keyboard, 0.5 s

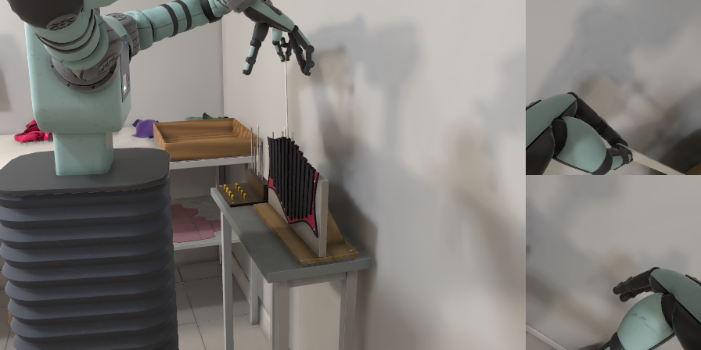R 23 98 927, 0 100 0, 99 0 14, 81, tips 13 -10 103, 18 89 104, 3 90 105. L 59 118 1400, 8 100 4, -92 9 -39, 0, tips 13 -30 104, 14 -41 105, 5 -37 56. Base. Camera 581, 0 29 96, 100 0 0

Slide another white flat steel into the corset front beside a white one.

L> d7 f82 w2
